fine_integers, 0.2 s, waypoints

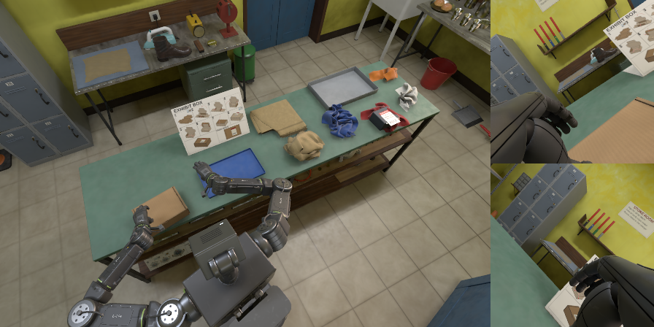R 572 -182 1013, 50 1 -87, 87 2 50, 61, tips 12 3 105, 17 77 106, 4 76 105, -10 77 102, -23 78 90. L 546 122 998, 33 -23 -91, -92 15 -37, 44, tips 13 -11 104, 18 -67 105, 4 -68 105, -10 -69 102, -23 -70 92. Base. Camera -104 46 2177, 42 -32 -85, -63 -78 -1
57248,-18219,101323,19115,19435,5176,6125,1236,290,10472,1720,7701,10572,360,7650,10536,-1028,7694,10244,-2286,7800,9020,54550,12203,99771,-18857,22902,-6050,4364,1276,-1127,10436,1785,-6725,10530,359,-6776,10510,-1011,-6873,10204,-2289,-6969,9155,0,0,0

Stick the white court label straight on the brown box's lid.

57219,-18407,101301,19133,19440,5213,6134,1245,195,10467,1725,7694,10576,361,7681,10537,-1032,7747,10241,-2294,7858,9032,54515,12016,99813,-18842,22897,-6014,4349,1290,-1100,10437,1782,-6697,10540,357,-6699,10465,-1016,-6916,10201,-2304,-7046,9153,-291,-2148,-69
